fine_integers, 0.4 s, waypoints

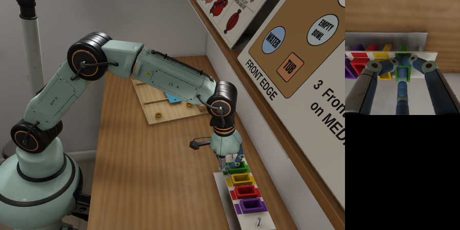R 558 -194 116, 17 -4 -99, 51 86 5, 3, tips 0 -8 146, 6 3 146, -12 7 147. Base. Camera 319 -726 756, 10 78 -62, 99 -13 0
55800,-19382,11614,7991,28593,108,310,0,-752,14591,645,272,14562,-1233,689,14704,0,0,0

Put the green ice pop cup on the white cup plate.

55841,-19424,11078,8025,28680,134,0,0,3,14215,-313,-209,14018,-13,-169,14006,-1,1,0
